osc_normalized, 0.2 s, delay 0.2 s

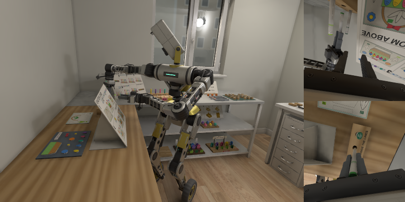R 297 -448 158, 10 -3 -99, -28 -96 0, 12. L 307 -286 177, 39 -92 0, 92 39 0, 34. Base. Camera 1081 583 495, -76 -58 -29, -61 79 4

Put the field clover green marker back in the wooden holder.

[0.000, -0.001, -0.021, 0.000, 0.000, 0.000, 1.00, 0.000, 0.000, 0.000, 0.000, 0.000, 0.000, 0.37, 0.000, 0.000, 0.000]
